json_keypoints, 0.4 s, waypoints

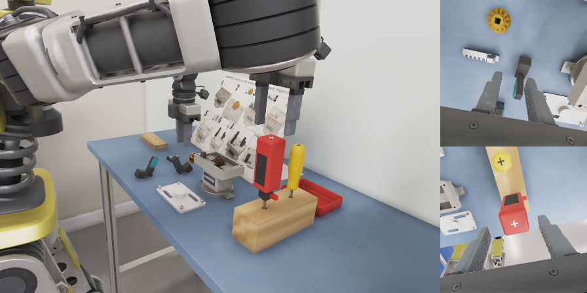R 419 -262 1104, 0 0 -100, 11 -99 0, 66. L 405 117 946, 1 0 -100, 11 -99 0, 32. Base. Camera 46 -682 1256, 49 80 -35, 86 -50 6
{"right": {"points": [418.5, -261.8, 1224.4, 413.7, -219.1, 1104.4, 423.5, -304.5, 1104.4]}, "left": {"points": [404.1, 116.9, 1065.7, 407.5, 91.2, 945.6, 402.0, 143.1, 945.7]}, "base": [0.0, 0.0, 0.000]}

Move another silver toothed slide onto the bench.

{"right": {"points": [418.5, -262.0, 1224.6, 413.8, -219.3, 1104.7, 423.6, -304.6, 1104.6]}, "left": {"points": [412.0, -5.6, 1120.4, 415.5, -31.2, 1000.4, 409.8, 20.8, 1000.5]}}
